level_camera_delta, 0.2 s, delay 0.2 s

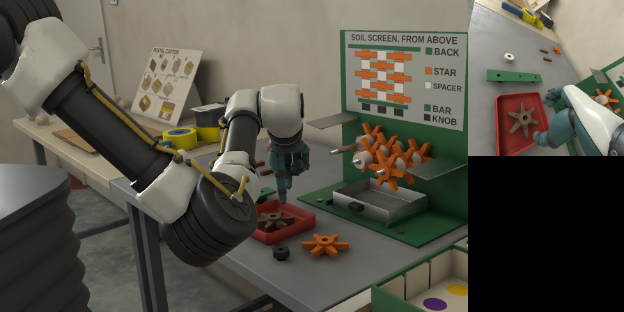R 68 396 1016, 1 100 0, 13 0 99, 60, tips 15 9 124, 24 84 125, 6 84 125, -10 41 66, -21 39 60. Base. Camera 480, -2 30 95, 100 8 0

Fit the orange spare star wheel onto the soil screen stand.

R499501503499500501501t500500500i500500500m500500500r500500500l500500500 B551512544
